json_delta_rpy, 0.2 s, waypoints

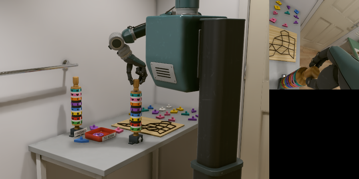R 557 -181 300, -2 -1 -100, -17 -99 1, 25, tips 16 26 125, 24 65 126, 6 66 125, -10 43 56, -22 42 51. Base. Camera -722 771 557, 79 -58 -18, -59 -81 0

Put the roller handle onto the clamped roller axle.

{"arm": {"position": {"x": 0.7, "y": -0.2, "z": 1.7}, "rotation": {"roll": 0.1, "pitch": 0.0, "yaw": 24.5}, "grip": 0.29, "thumb": {"thumb_x": -1.0, "thumb_y": -1.9, "thumb_z": 0.0}, "index": {"index_x": -1.0, "index_y": 2.0, "index_z": 0.1}, "middle": {"middle_x": 0.0, "middle_y": 2.0, "middle_z": 0.0}, "ring": {"ring_x": -0.3, "ring_y": -0.6, "ring_z": 0.0}, "little": {"little_x": 0.4, "little_y": 0.0, "little_z": 0.1}}}
